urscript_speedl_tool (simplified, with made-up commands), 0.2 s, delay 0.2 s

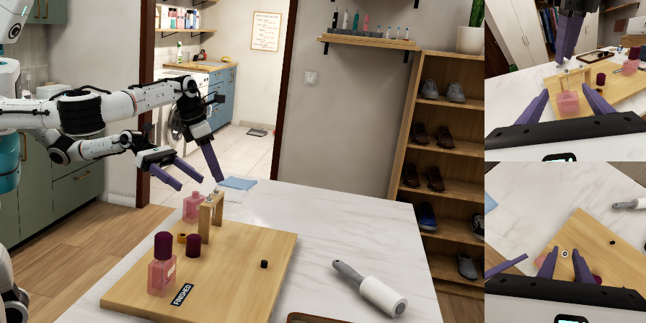R -33 411 1209, 41 91 11, 26 0 -97, 36. L -117 465 1277, 79 29 -54, -57 0 -82, 86. Camera 603, 3 29 96, 100 -9 0

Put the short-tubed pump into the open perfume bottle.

right: speedl(in_tool([-0.001, 0.000, 0.002, 0.00, 0.00, 0.00]), a=5)
right: rq_move(183)
left: speedl(in_tool([-0.004, 0.003, 0.003, 0.00, 0.00, 0.00]), a=5)
left: rq_move(83)
